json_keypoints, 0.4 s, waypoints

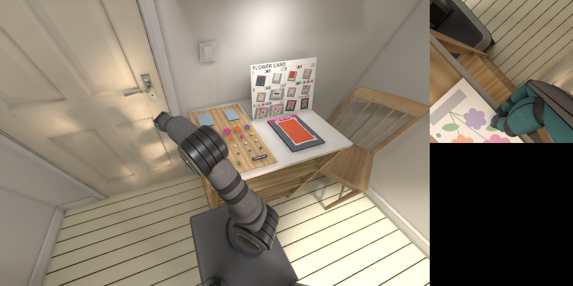R 457 75 27, 0 -88 -47, 0 47 -88, 0, tips 11 35 104, 14 44 105, 3 45 105. Base. Head -18 50. Camera 13 136 579, 61 -20 -77, -31 -95 0
{"arm": {"points": [457.2, 181.3, 83.3, 457.4, 70.6, 36.0, 457.3, 80.0, 18.3], "thumb": [11.4, 35.2, 103.7], "index": [14.1, 43.6, 105.0], "middle": [3.2, 44.5, 104.9]}, "base": [0.0, 0.0, 0.000], "head": [-0.313, 0.873]}

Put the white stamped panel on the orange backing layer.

{"arm": {"points": [456.8, 181.2, 90.0, 457.0, 70.5, 42.6, 456.9, 79.9, 24.9], "thumb": [14.8, 53.3, 95.8], "index": [16.1, 30.9, 99.7], "middle": [4.4, 38.5, 102.0]}, "base": [0.1, 0.1, 0.000], "head": [-0.311, 0.873]}
